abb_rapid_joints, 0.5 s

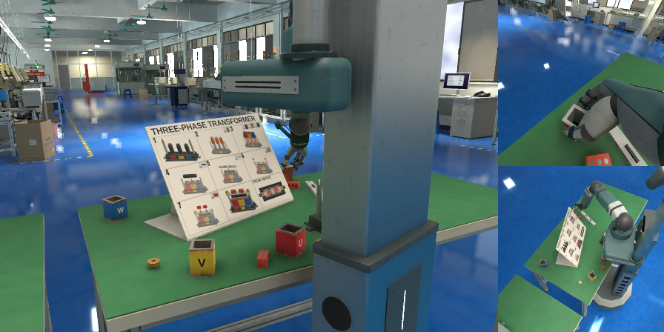R joints 47 81 76 -18 53, 537 -452 61, 51 16 -85, 6 -99 -15, 37, tips 15 16 125, 21 69 125, 5 68 126. Torso joints 860. Base. Camera -461 671 416, 72 -66 -23, -68 -73 -1
MoveAbsJ [46.6,81.2,76.3,-17.7,52.7], vmax, fine, tool0;
g_MoveTo 36.8;
Set_thumb [15.2,16.5,124.6];
Set_index [21.4,68.6,125.4];
Set_middle [4.6,67.9,125.7];
Set_torso [860.0];
Set_base [0.0,0.0,0.0];

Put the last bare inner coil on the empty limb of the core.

MoveAbsJ [46.7,76.5,80.7,-17.5,52.6], vmax, fine, tool0;
g_MoveTo 20.9;
Set_thumb [17.2,39.1,119.5];
Set_index [20.3,54.6,121.4];
Set_middle [4.6,59.0,122.6];
Set_base [-0.1,0.0,0.0];
